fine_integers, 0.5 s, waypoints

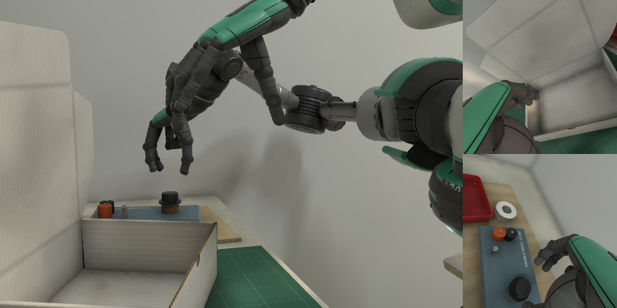R 513 -327 125, 1 1 -100, 73 -69 0, 51, tips 15 14 124, 24 81 126, 6 80 125, -10 40 66, -21 39 59. L 463 49 245, -1 0 -100, -100 0 1, 96, tips 15 12 123, 21 -106 124, 4 -106 125, -13 -107 122, -28 -104 102. Base. Camera 560 661 296, -16 -98 -15, -99 16 -1
51336,-32671,12465,-28828,-12376,-148,5129,1503,1424,12429,2358,8105,12570,602,8001,12545,-973,4007,6619,-2124,3917,5944,46309,4919,24479,22186,-22155,-29,9600,1510,1200,12308,2107,-10571,12422,400,-10625,12528,-1252,-10686,12156,-2814,-10441,10219,0,0,0

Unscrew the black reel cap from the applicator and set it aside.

51384,-32406,11946,-31289,-2837,-49,2794,1612,2933,12233,2357,6832,12374,599,6720,12344,-973,4007,6420,-2124,3917,5844,46336,4947,24463,22179,-22153,-30,9600,1510,1200,12308,2107,-10571,12422,400,-10625,12528,-1252,-10686,12156,-2814,-10441,10219,2,-2,-2
